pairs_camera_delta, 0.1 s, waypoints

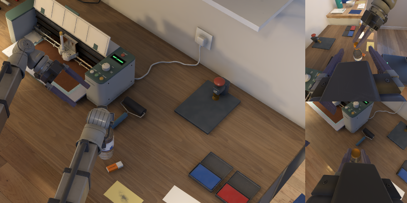R -169 52 1769, -3 -2 100, 100 5 3, 31. L -250 -24 1741, 76 62 16, -43 69 -58, 80. Camera 1643, 5 -63 -77

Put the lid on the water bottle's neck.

R: position x=+1 y=+3 z=+4 rotation rx=-1.8 ry=+0.1 rz=-0.1 grip=-10 | L: position x=+0 y=+1 z=+0 rotation rx=+0.2 ry=-0.3 rz=-0.1
